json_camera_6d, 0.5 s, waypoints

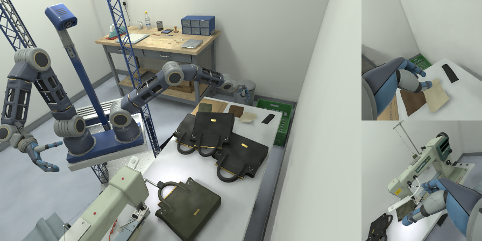R -472 133 781, 98 -2 20, 12 85 -52, 81, tips 13 -10 103, 18 89 104, 3 90 105, -11 90 102. L 419 -134 1280, 52 79 32, -54 59 -60, 8, tips 13 -25 105, 13 -54 105, 5 -36 62, -8 -33 55. Camera 1701, -12 -76 -64
{"right": {"position": [-0.472, 0.133, 0.781], "rotation": [0.159, -0.531, -0.833, 0.118, 0.847, -0.518], "gripper": 0.081, "thumb": [0.013, -0.010, 0.103], "index": [0.018, 0.089, 0.104], "middle": [0.003, 0.090, 0.105], "ring": [-0.011, 0.090, 0.102]}, "left": {"position": [0.419, -0.134, 1.280], "rotation": [0.664, -0.140, -0.735, -0.540, 0.591, -0.600], "gripper": 0.008, "thumb": [0.013, -0.025, 0.105], "index": [0.013, -0.054, 0.105], "middle": [0.005, -0.036, 0.062], "ring": [-0.008, -0.033, 0.055]}}

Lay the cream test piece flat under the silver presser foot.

{"right": {"position": [-0.472, 0.133, 0.781], "rotation": [0.158, -0.531, -0.832, 0.118, 0.847, -0.518], "gripper": 0.081, "thumb": [0.013, -0.010, 0.103], "index": [0.018, 0.089, 0.104], "middle": [0.003, 0.090, 0.105], "ring": [-0.011, 0.090, 0.102]}, "left": {"position": [0.431, -0.119, 1.321], "rotation": [0.679, -0.241, -0.694, -0.494, 0.549, -0.674], "gripper": 0.018, "thumb": [0.013, -0.018, 0.105], "index": [0.013, -0.061, 0.105], "middle": [0.005, -0.035, 0.062], "ring": [-0.008, -0.033, 0.055]}}
